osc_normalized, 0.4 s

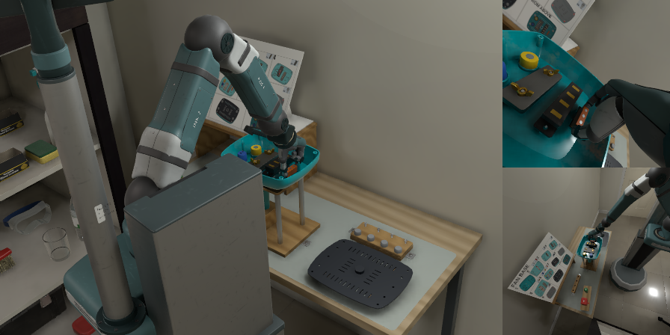R 210 -522 254, 7 6 -100, 13 -99 -5, 24, tips 15 19 124, 15 72 125, 7 44 63. Base. Camera -833 468 1194, 65 -53 -54, -66 -74 -7

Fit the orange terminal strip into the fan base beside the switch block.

[0.004, -0.028, -0.010, 0.000, 0.000, 0.000, 0.81, 0.000, 0.000, 0.000, 0.000, 0.000, 0.000, 0.000, 0.000, 0.000, 0.000, 0.000, 0.000]
